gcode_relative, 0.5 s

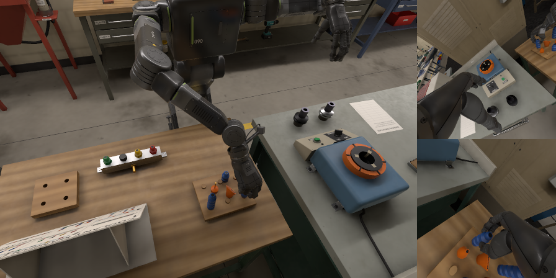R 635 -36 929, 0 0 -100, 97 23 0, 18, tips 16 31 124, 24 65 125, 6 64 125, -10 40 63, -21 39 57. L 336 351 1223, 0 0 -100, -100 0 0, 96, tips 15 12 123, 21 -106 124, 4 -106 125, -13 -107 122, -28 -104 102. Base. Camera 917 -317 1640, -57 25 -78, 33 94 6

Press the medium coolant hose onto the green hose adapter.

T1 G91 G1 X-42.4 Y-68.0 Z68.2 A0.3 B0.1 C-9.7 S3.8
T1 M100 (thumb) -1.8 -6.9 2.7
T1 M100 (index) -0.1 3.7 1.0
T1 M100 (middle) 0.6 3.2 1.6
T1 M100 (ring) 0.2 0.7 -4.1
T1 M100 (little) -1.1 1.1 -2.5
